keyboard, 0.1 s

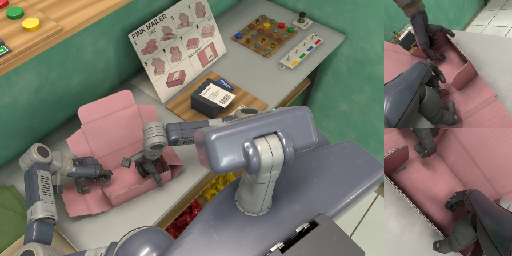R -142 1087 673, 25 93 -28, -64 37 68, 71, tips 16 -1 124, 24 85 124, 6 86 124, -10 40 62, -21 40 56. L -315 1071 631, 8 100 -2, -91 6 -42, 26, tips 16 -18 107, 16 -75 108, 6 -43 74, -10 -40 66, -22 -39 60. Base. Camera 1117, 0 78 63, 100 1 0

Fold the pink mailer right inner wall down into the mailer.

R> x15 L> d3 f3 s5 x1
